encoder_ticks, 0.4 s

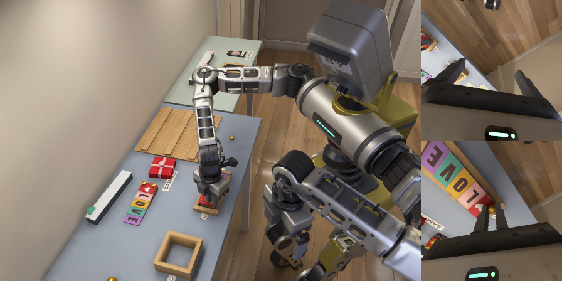R joints 88 35 -103 106 -96 77 -130, 410 -117 48, 0 0 -100, -38 92 0, 15. L joints 116 51 -92 117 113 -98 67, 358 187 268, 0 0 -100, 0 100 0, 110. Torso joints 434. Base. Camera 641 518 952, -26 -68 -68, -92 40 -5
3050,2445,873,3257,958,2921,567,15,3372,2631,996,3381,3335,928,2814,110,434,0,0,2048

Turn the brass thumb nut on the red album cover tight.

3032,2449,893,3255,948,2935,1187,10,3371,2631,995,3382,3334,930,2815,110,435,0,0,2048
